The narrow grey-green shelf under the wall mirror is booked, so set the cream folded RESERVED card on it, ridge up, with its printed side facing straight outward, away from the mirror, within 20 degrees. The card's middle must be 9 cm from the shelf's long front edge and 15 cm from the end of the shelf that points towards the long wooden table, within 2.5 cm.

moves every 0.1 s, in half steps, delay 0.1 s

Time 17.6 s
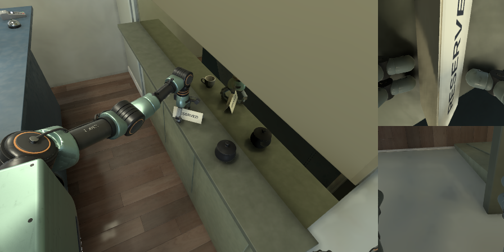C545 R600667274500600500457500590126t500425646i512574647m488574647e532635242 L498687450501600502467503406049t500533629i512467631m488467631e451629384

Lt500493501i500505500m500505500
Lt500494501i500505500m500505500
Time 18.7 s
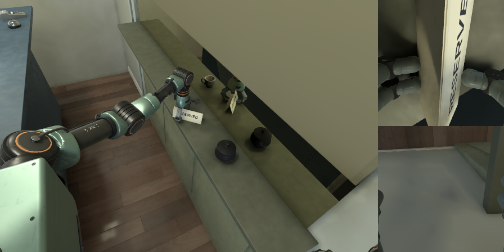C545 R600667274500600500457500590126t500425646i512574647m488574647e532635242 L498687449501600501467501406039t500529629i512473630m488473630e450630384

L497470496t500494498i500504499
L497460494
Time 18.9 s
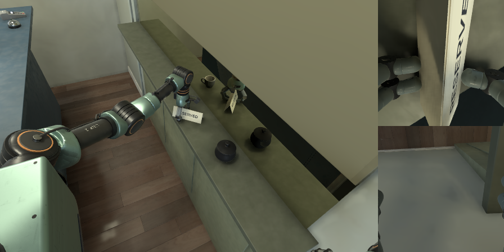C545 R600667275500600500457500590126t500425646i512574647m488574647e532635242 L498685450501600501467501406039t500529629i512473630m488473630e450630384

L497454494
L498452495
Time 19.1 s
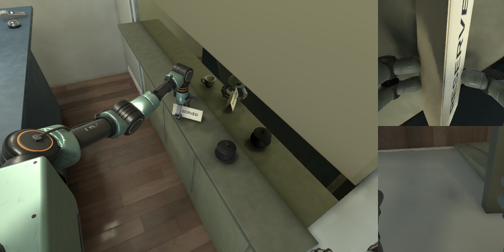C545 R600667275500600500457500590126t500425646i512574647m488574647e532636242 L498681450501600502467502406038t500529629i512473630m488473630e449630384

L498456495
L497470496
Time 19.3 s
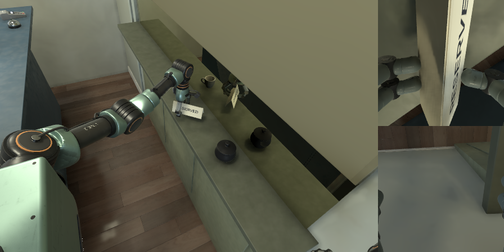C545 R600667275500600500457500590126t500425646i512574647m488574647e532636242 L498676450501600502467502406038t500529629i512473630m488473630e449629385

hold
L497496496
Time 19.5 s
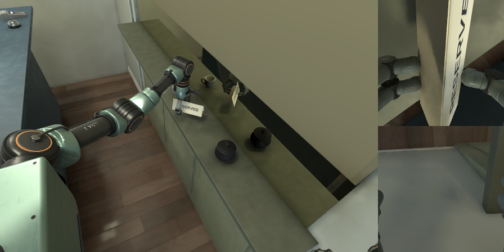C545 R600667275500600500457500590126t500425646i512574647m488574647e532635242 L498674450501600502467502406038t500529629i512473630m488473630e449628385

hold
L501492494
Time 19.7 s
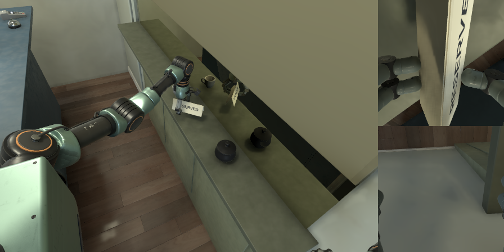C545 R600667275500600500457500590126t500425646i512574647m488574647e532635242 L498674450501600502467502406038t500529629i512473630m488473630e449628385

L514468487501508494500
L529440477502516488500
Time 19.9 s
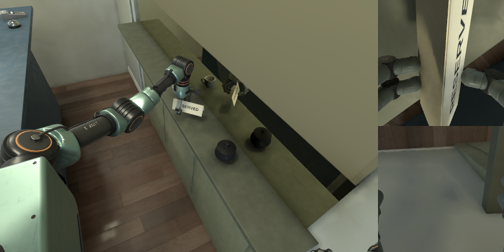C545 R600667275500600500457500590126t500425646i512574647m488574647e532635242 L498673450501600502467502406038t500529630i512473630m488473630e450628385

L541420468504520484500
L551414457506524481500
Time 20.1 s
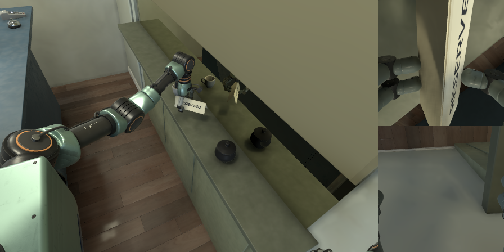C545 R600667275500600500457500590126t500425646i512574647m488574647e532635242 L502666447506600503461505408038t500529630i512473630m488473630e449628385

L563428444507528479500
L571446430508530477500
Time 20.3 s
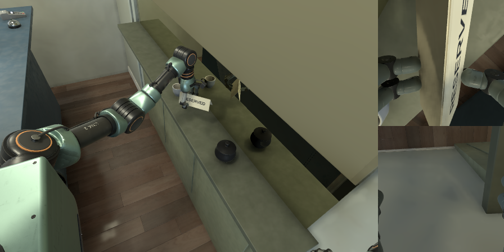C545 R600667275500600500457500590126t500425646i512574647m488574647e532635242 L508658443514599504453510412038t500529630i512473630m488473630e450628385

L573468417507528479500
L570480411507526479500
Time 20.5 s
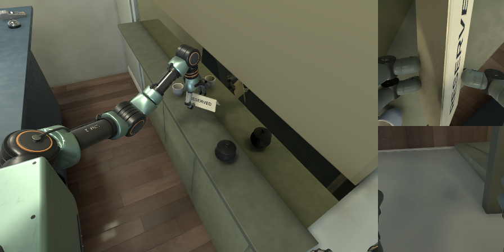C545 R600667275500600500457500590126t500425646i512574647m488574647e532635242 L516653436522597506445517418036t500527629i512474630m488474630e451630383

L563486407507524483500t500496499i500504499m500504499
L560488405507520483500
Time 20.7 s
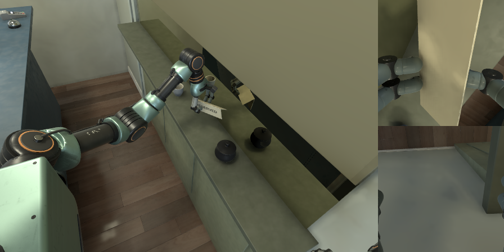C545 R600667275500600500457500590126t500425646i512574647m488574647e532635242 L524652427529595506440523424035t500526628i512474630m488474630e452634381

L560486401509518484500
L557488401508516486500
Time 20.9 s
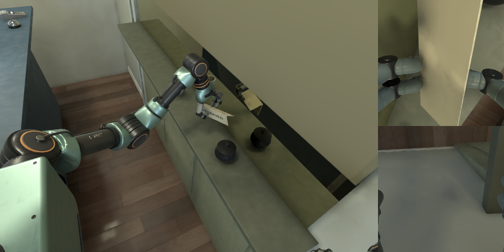C545 R600667275500600500457500590126t500425646i512574647m488574647e532635242 L530651418535594507436529429035t500526629i512475630m488474630e454639377

L559486398507514488500
L556486399507512488500
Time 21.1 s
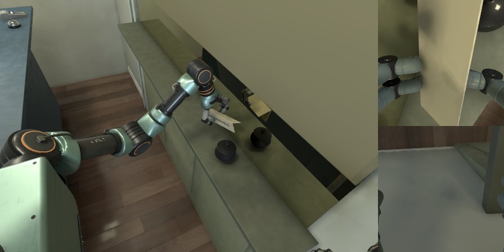C545 R600667275500600500457500590126t500425646i512574647m488574647e532635242 L536649408539592508433534434035t500526629i512475630m488474630e457642372

L555486398507512488500
L549488399506510490500
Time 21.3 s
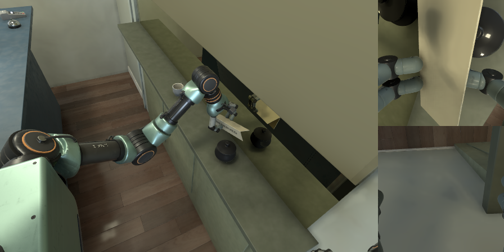C545 R600667275500600500457500590126t500425646i512574647m488574647e532635242 L543648397544590508432539437035t500526629i512475630m488474630e462646365

L548490396505510491500
L547496395503510495500
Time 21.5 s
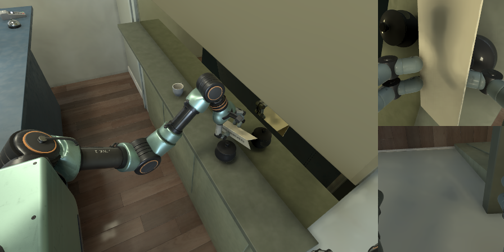C545 R600667275500600500457500590126t500425646i512574647m488574647e532635242 L548647387547588509432542441035t500526629i512475630m488474630e466648358

L547506395500512500500
L543514398499512506500
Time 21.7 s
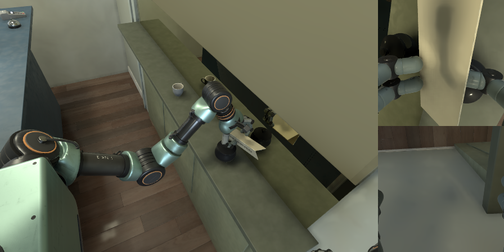C545 R600667275500600500457500590126t500425646i512574647m488574647e532635242 L553647376549587508430544444035t500526629i512475630m488474630e471650348

L540526399498512512500
L536536401495512518500
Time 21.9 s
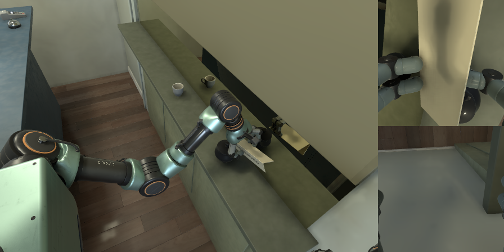C545 R600667274500600500457500590126t500425646i512574647m488574647e532635242 L558649366546589505426541447035t500526629i512475630m488474630e475649340

L530548409493512526500
L524558415491512532500
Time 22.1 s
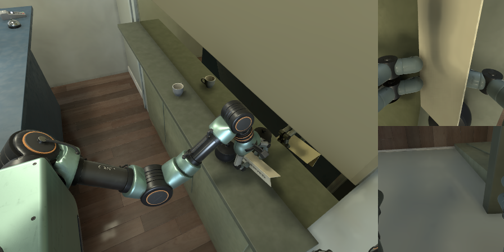C545 R600667274500600500457500590126t500425646i512574647m488574647e532635242 L562654356540592501421535449035t500526629i512475630m488474630e478648331

L519564428494510536500
L514570437496508537500
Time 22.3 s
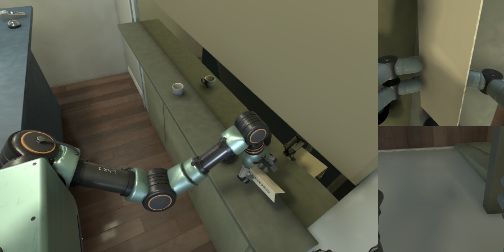C545 R600667274500600500457500590126t500425646i512574647m488574647e532635242 L564660347528596497416523452035t500526629i512475630m488474630e482645326

L513572448498508533500
L512572454500506530500
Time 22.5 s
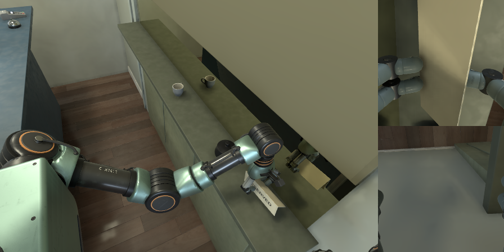C545 R600667274500600500457500590126t500425646i512574647m488574647e532635242 L566668341515599495412511454035t500526629i512475630m488474630e485641324

L509570464501506523500
L505566475502504513500
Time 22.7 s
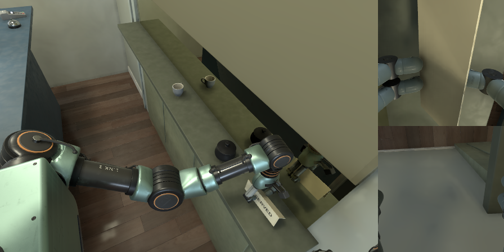C545 R600667274500600500457500590126t500425646i512574647m488574647e532636242 L567676336504600495410501456035t500526629i512475630m488474630e487636323

L500552488502500505500
L497536494
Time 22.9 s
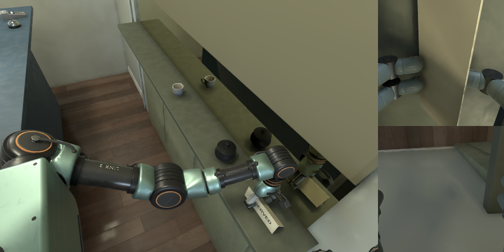C545 R600667274500600500457500590126t500425646i512574647m488574647e532636242 L568683334500600496410498457035t500526629i512475630m488474630e489633323

L495518497
hold
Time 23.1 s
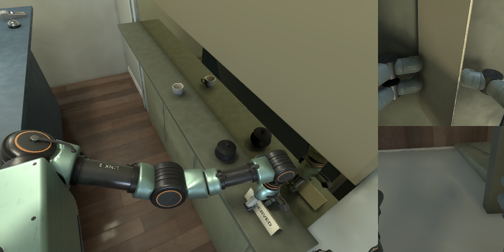C545 R600667274500600500457500590126t500425646i512574647m488574647e532636242 L568685334500600496410498456036t500526628i512474631m488474630e489632323

hold
Lt500497500
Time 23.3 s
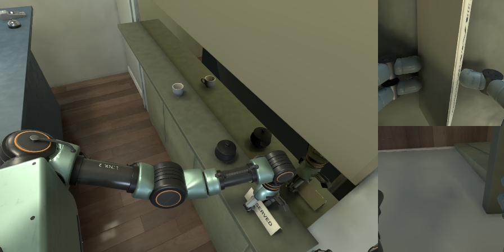C545 R600667274500600500457500590126t500425646i512574647m488574647e532636242 L568685334500600496410498456036t500526628i512474631m488473630e489632323

Lt500499500i500502499m500502499
L494504499t500501500i500499500m500499500
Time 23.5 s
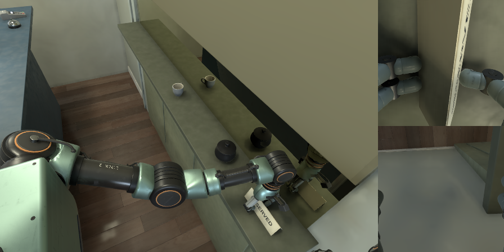C545 R600667274500600500457500590126t500425646i512574647m488574647e532635242 L568685334500600496410498456036t500527628i512474631m488473630e489632323

Lt500502500i500498500m500498500
Lt500503500i500497500m500497500
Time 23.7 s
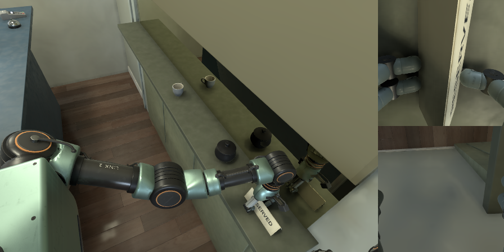C545 R600667274500600500457500590126t500425646i512574647m488574647e532635242 L568686334499600496410498456038t500528628i512473631m488472630e489632323

Lt500504500i500496500m500496501
Lt500506503i500493504m500493505
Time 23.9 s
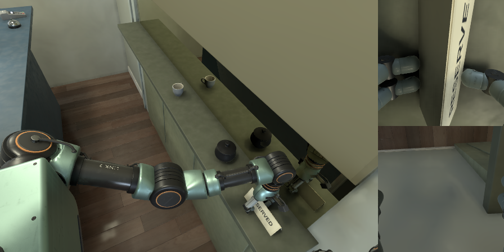C545 R600667274500600500457500590126t500425646i512574647m488574647e532636242 L568686334500600496410498456041t500529628i512471631m488471630e489633323

Lt500506505m500492506
Lm500492506
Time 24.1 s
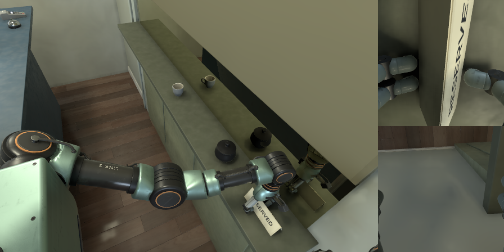C545 R600667274500600500457500590126t500425646i512574647m488574647e532636242 L568686334500600496410498456048t500533630i512468632m488469632e489633323

Li500497502m500492505
Lm500492505
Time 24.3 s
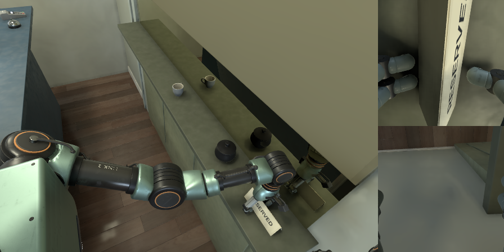C545 R600667274500600500457500590126t500425646i512574647m488574647e532635242 L568685334500600496410499456052t500536633i512466634m488468634e489633323

L497500501m500491505
L497496501m500490505
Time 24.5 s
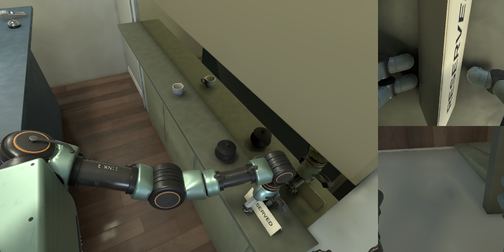C545 R600667274500600500457500590126t500425646i512574647m488574647e532635242 L568685334500600497410499456053t500536633i512465635m488468635e489633323

L496488503
L495478504497502501500i500501500m500491502
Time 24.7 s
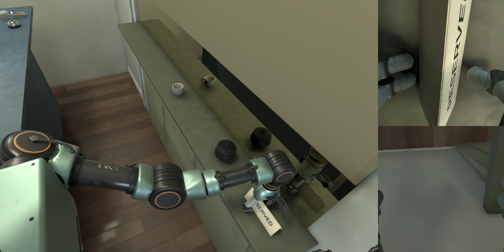C545 R600667274500600500457500590126t500425646i512574647m488574647e532635242 L568684334500600496410499456055t500536633i512464635m488464637e489632323

L491462511497502498500
L489446517495500493500m500504496
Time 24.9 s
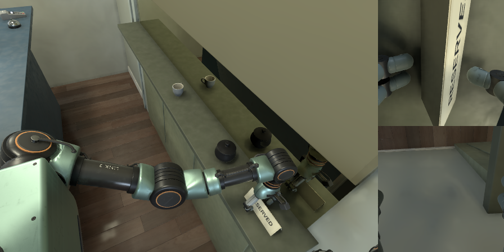C545 R601667274500600500457500590126t500425646i512574647m488574647e532635242 L568682334500600496410498457057t500536633i512465635m488458639e489632323

L484436525494498485500m500507496
L481428535493498476500
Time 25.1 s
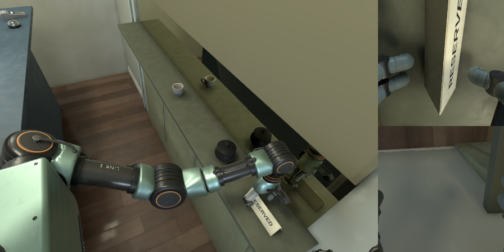C545 R601667274500600500457500590126t500425646i512574647m488574647e532636242 L568676336503600494410500457056t500536634i512465635m488460637e489634323

L477430542491496470500m500503499
L477432542492496466500
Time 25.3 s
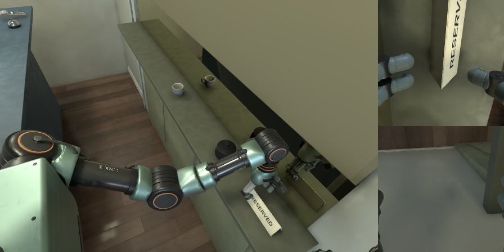C545 R600667274500600500457500590126t500425646i512574647m488574647e532636242 L566669340513599492411508456054t500536633i512465635m488464635e486638324

L478436540490494465500
L479444534490494465500
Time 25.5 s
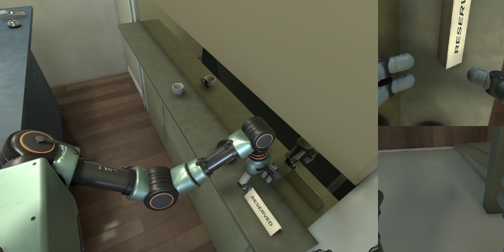C545 R600667274500600500457500590126t500425646i512574647m488574647e532636242 L564662344526596489413518454054t500536633i512465635m488464635e483643326

L481454526492492468500
L485468515496494477500
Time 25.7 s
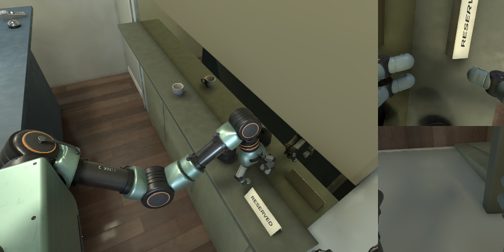C545 R600667275500600500457500590126t500425646i512574647m488574647e532635242 L562657348538591487417527451054t500536633i512465635m488465635e480647329

L490482506499496486500
hold
